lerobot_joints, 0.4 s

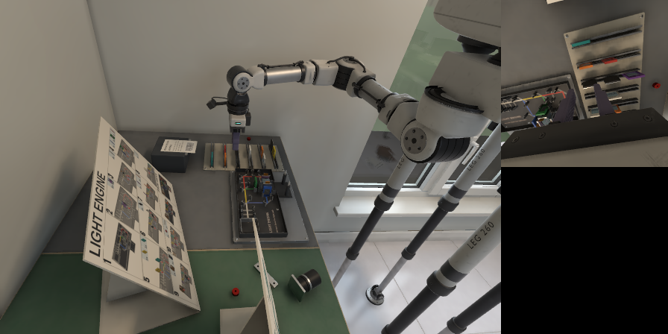R joints 82 96 -93 97 96 -86 15, 678 -291 906, 0 0 -100, 0 -100 0, 35. Torso joints 635. Base. Camera 751 476 1389, -14 -79 -60, -99 10 10
{"j1.pos": 82.3, "j2.pos": 95.9, "j3.pos": -93.1, "j4.pos": 97.5, "j5.pos": 95.8, "j6.pos": -86.3, "j7.pos": 14.9, "grip.pos": 32, "t1.pos": 634.8, "forward.pos": 0.0, "left.pos": 0.0, "turn_left.pos": 0.0}

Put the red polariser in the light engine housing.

{"j1.pos": 78.4, "j2.pos": 93.0, "j3.pos": -95.0, "j4.pos": 83.1, "j5.pos": 93.4, "j6.pos": -85.4, "j7.pos": 4.5, "grip.pos": 32, "t1.pos": 634.1, "forward.pos": 0.0, "left.pos": 0.0, "turn_left.pos": 0.0}
